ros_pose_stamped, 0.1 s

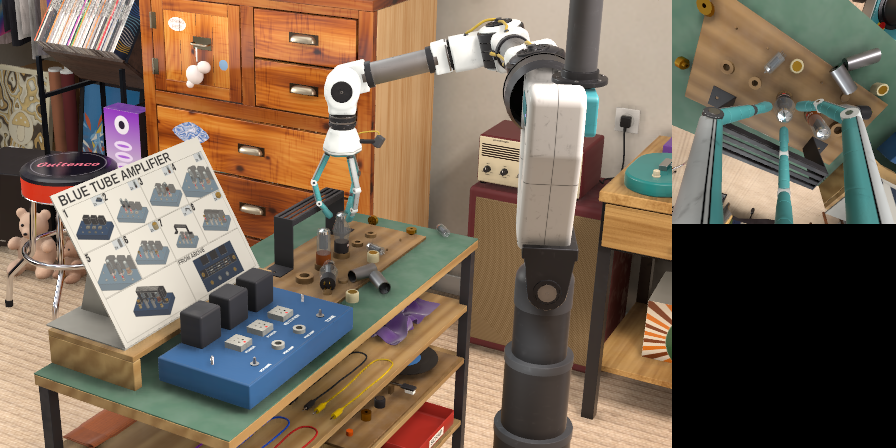R 420 -535 113, -1 0 -100, 39 92 0, 42, tips 0 -27 200, 24 14 200, -24 14 200. Base. Camera 149 1747 992, 12 -92 -37, -99 -13 1
pose: {position: {x: 0.4198, y: -0.5349, z: 0.1129}, orientation: {x: -0.199, y: -0.980, z: 0.002, w: 0.003}}
gripper: {position: 0.0422}
thumb: {thumb_x: 0.0000, thumb_y: -0.0275, thumb_z: 0.1997}
index: {index_x: 0.0239, index_y: 0.0136, index_z: 0.1998}
middle: {middle_x: -0.0239, middle_y: 0.0136, middle_z: 0.1998}
base: {forward: 0.0000, left: 0.0000, turn_left: 0.000}

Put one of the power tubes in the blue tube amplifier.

pose: {position: {x: 0.4201, y: -0.5356, z: 0.1058}, orientation: {x: -0.202, y: -0.979, z: 0.001, w: 0.002}}
gripper: {position: 0.0424}
thumb: {thumb_x: 0.0000, thumb_y: -0.0270, thumb_z: 0.1993}
index: {index_x: 0.0241, index_y: 0.0136, index_z: 0.1998}
middle: {middle_x: -0.0241, middle_y: 0.0136, middle_z: 0.1998}
